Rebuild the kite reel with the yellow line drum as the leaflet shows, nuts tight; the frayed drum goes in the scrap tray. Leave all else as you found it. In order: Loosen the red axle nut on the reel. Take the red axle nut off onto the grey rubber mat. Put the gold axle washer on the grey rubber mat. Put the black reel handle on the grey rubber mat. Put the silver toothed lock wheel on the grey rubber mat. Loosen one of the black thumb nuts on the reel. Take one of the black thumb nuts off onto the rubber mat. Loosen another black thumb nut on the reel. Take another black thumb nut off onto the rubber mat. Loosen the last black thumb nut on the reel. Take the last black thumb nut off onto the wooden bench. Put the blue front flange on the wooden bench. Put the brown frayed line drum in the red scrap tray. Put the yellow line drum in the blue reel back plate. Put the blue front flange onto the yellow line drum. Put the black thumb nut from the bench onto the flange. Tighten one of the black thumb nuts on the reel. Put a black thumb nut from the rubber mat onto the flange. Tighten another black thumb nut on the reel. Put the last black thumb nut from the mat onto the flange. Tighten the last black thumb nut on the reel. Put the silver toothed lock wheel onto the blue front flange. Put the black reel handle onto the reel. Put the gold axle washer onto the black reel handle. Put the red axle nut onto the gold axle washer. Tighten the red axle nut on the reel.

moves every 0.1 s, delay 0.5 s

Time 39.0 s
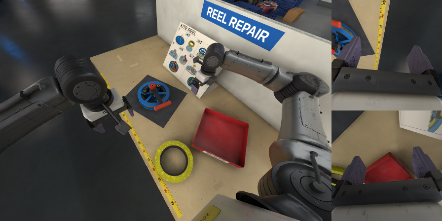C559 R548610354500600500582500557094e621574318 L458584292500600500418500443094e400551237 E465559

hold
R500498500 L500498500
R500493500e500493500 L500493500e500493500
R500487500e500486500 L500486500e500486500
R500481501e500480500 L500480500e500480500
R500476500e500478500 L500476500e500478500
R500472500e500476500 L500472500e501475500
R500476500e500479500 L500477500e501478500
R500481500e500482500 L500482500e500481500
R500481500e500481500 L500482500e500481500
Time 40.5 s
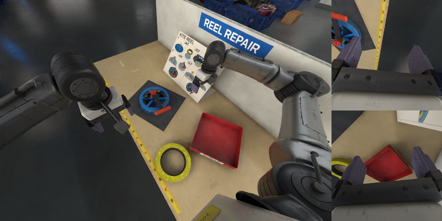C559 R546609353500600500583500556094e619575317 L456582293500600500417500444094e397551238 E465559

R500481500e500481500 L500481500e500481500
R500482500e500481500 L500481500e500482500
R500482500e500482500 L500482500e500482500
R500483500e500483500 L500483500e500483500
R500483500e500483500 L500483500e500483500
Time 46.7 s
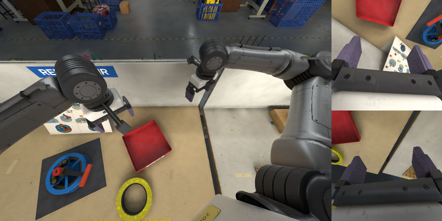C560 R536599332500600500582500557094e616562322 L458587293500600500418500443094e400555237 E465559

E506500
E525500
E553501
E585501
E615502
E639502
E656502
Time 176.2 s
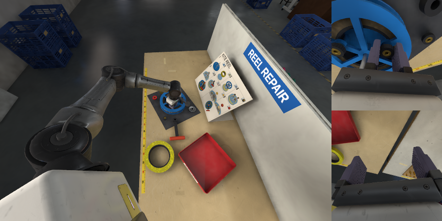C560 R599597201500600500561500421094e593559120 L514670355500600500439500421026e436597349 E552560

L500500500500500500510
hold
hold
hold
hold
hold
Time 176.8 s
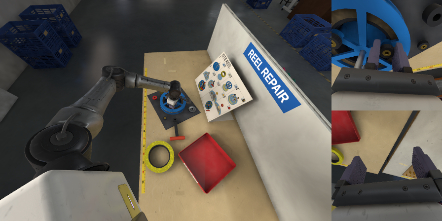C560 R599597201500600500561500421094e593559120 L514670355500600500449500414026e436597349 E552560

L500500500500514500500
L500500500500537500500
L500500500500554500500
L500500500500560500500e502494502
L500500500500561500500
L501500500500560500500
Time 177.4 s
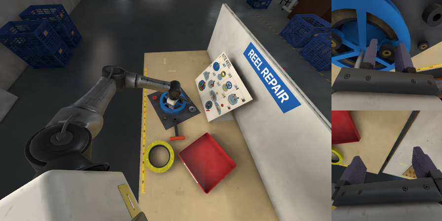C560 R599597201500600500561500421094e593559120 L514670355500600500444500417036e436597349 E552560

L500500500500561500500e503494502
L500500500500561500500
L500500501500561500500
L500500500500561501500
L500500500500561501500e503494502
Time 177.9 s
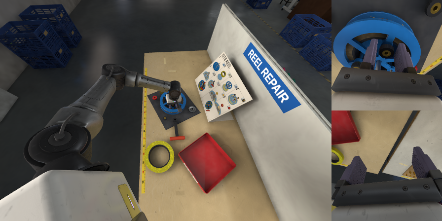C560 R599597201500600500561500421094e593559120 L514670355500600500400500506036e437595350 E552560

L500500500500561500500
L500500500500561500500
L500500500500561500500
L501500500500560500500e502495501
L500500500500561500500
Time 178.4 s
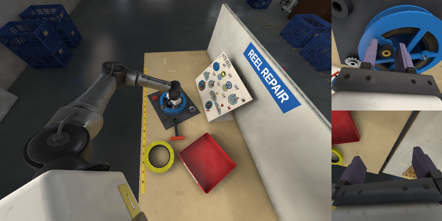C560 R599597200500600500561500421094e593559120 L514670355500600500461500592036e438593350 E552560

L500500500500561500500
L500500500500561500500e502496501
L500500500500561500500
L500499500500561500500
L499500500500561500500e503493502
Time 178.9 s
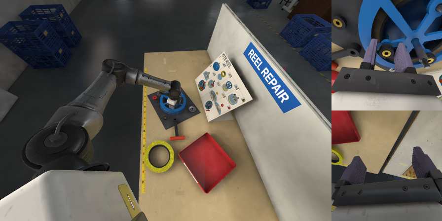C560 R599597201500600500561500421094e593559120 L514670356500600500555500584036e439591351 E552560

L500500500500561500500
L501500500500560500500
L500500499500560500500
L500500500500548500500
L500500500500525500500
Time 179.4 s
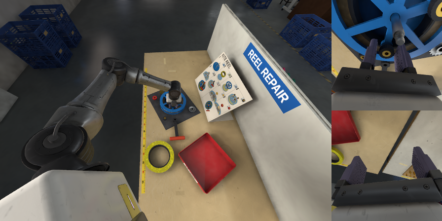C560 R599597201500600500561500421094e593559120 L514670355500600500599500489036e440589351 E552560

L500500500
hold
hold
L500500500500500500463
hold
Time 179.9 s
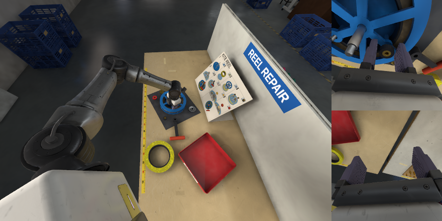C560 R599597201500600500561500421094e593559120 L514670356500600500546500411036e441587352 E552560

hold
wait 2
L500500500
hold
hold
L500500500500487500500
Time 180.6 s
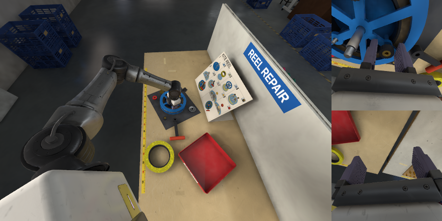C560 R599597201500600500561500421094e593559120 L514670355500600500546500411031e441587352 E552560

L500500500500463500500e500500500
L500500500500446500500
L500500500500440500500
L500500500500439500500
L500500500500439500500e498503499
L500500500500440500500
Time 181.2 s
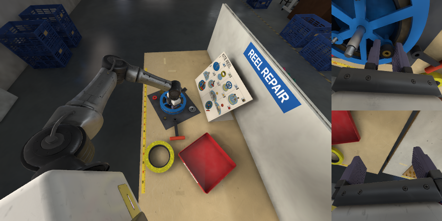C560 R599597201500600500561500421094e593559120 L514670355500600500557500418026e441587352 E552560

L500500500500440500500
L500500500500439500500e500502500
L500500500500439500500
L500500500500439500500
L500500500500439500500
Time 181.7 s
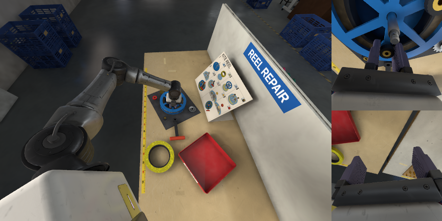C560 R599597201500600500561500421094e593559120 L514670355500600500599500512026e440589351 E552560

L500500500500439500500
L500500500500439500500e500503499
L500500500500439500500
L500500500500439500500
L500500500500439500500
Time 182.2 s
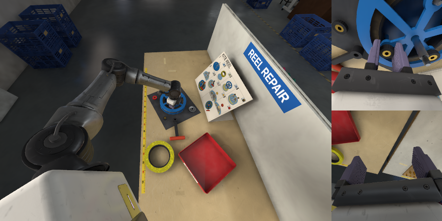C560 R599597201500600500561500421094e593559120 L514670355500600500545500589026e439590351 E552560

L500500500500439500500e499503499
L500500500500439500500
L500500500500439500500
L500500500500439500500e499504499
L500500500500439500500
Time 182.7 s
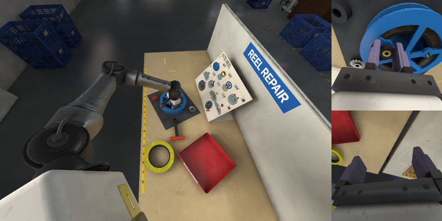C560 R599597201500600500561500421094e593559120 L514670355500600500432500574026e438594350 E552560

L500500500500440500500
L500500500500440500500
L500499500500452500500e499503499
L500497500500475500500
L500495500
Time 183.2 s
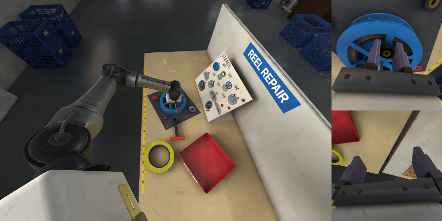C560 R599597201500600500561500421094e593559120 L514670355500600500404500473026e437596349 E552560

L500493500
L500494500
hold
L500499501
hold
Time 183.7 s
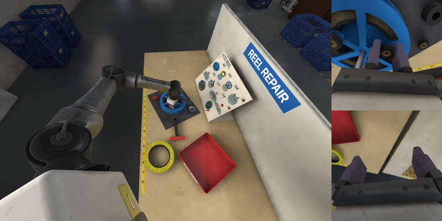C560 R599597201500600500561500421094e593559120 L514670355500600500449500414026e436597349 E552560

hold
L500488500
L500477499500502500500
L502471498500514500500
L505475496500528500500
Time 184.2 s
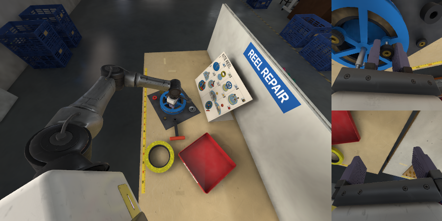C560 R599597201500600500561500421094e593559120 L514667356500600500449500414026e436596349 E552560

L508484493500539500500e506491503
L508496492500545500500e508494502
L508503492500548500500
L508506492500548500500
L508508492500548500500
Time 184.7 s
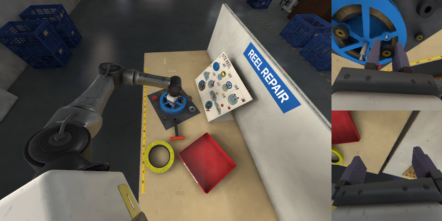C560 R599597201500600500561500421094e593559120 L514658355500600500438500422026e435592350 E552560

L508507492500548500500
L508507492500548500500e511500500
L508507492500548500500e511497501
L508507492500548500500
L508507492500548500500
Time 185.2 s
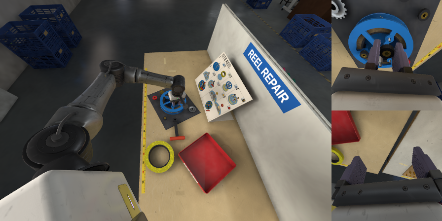C560 R599597201500600500561500421094e593559120 L518657351500600500400500492026e439592351 E552560

L507507492500548500500
L508507492500548500500
L508507493500548500500
L508507493500548500500e512499499
L508507492500549500500e512496500
